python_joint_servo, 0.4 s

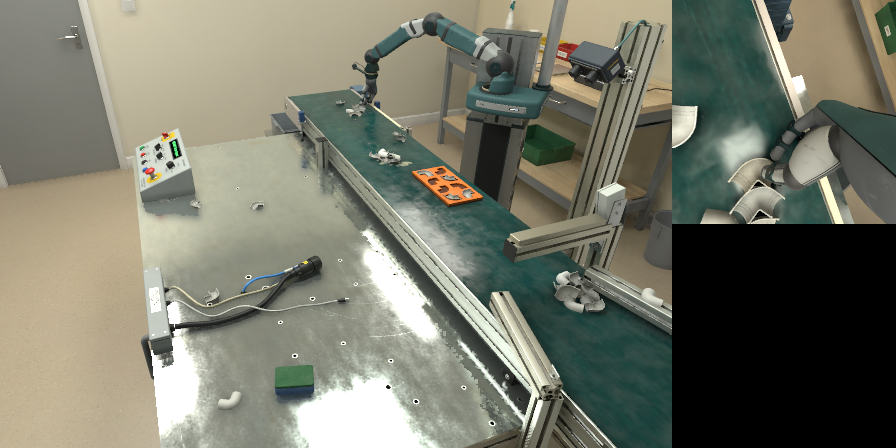R joints 96 61 65 53 97, 24 -642 911, 59 -13 -80, -78 18 -60, 3, tips 18 24 125, 21 44 118, 5 40 64. Torso joints 714. Base. Camera 2286 436 1774, -74 -41 -53, -48 88 0
arm.servo_j([1.677, 1.071, 1.140, 0.929, 1.688])
arm.gripper.move(0.003)
arm.move_thumb(0.018, 0.024, 0.125)
arm.move_index(0.021, 0.044, 0.118)
arm.move_middle(0.005, 0.040, 0.064)
torso.move(0.714)
base.move(0.000, 0.000, 0.000)

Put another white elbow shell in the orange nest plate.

arm.servo_j([1.673, 1.082, 1.133, 0.925, 1.691])
arm.move_thumb(0.019, 0.024, 0.125)
arm.move_index(0.022, 0.044, 0.119)
